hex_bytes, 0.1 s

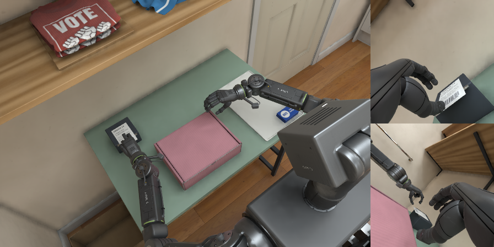R 18 901 670, -67 71 -23, -67 -71 -23, 48, tips 13 9 105, 17 70 105, 4 70 105, -11 70 103, -23 72 92. L -337 960 579, -41 71 58, 40 71 -58, 30, tips 12 -18 104, 20 -60 105, 6 -61 105, -8 -34 55, -18 -33 50. Base. Camera 1875, -9 82 56, 99 11 0

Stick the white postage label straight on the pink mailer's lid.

800800800800800800684800800800800800800800800800800800800800800800801805805800800800A05800800800800800800800800800800800800800800800800800800
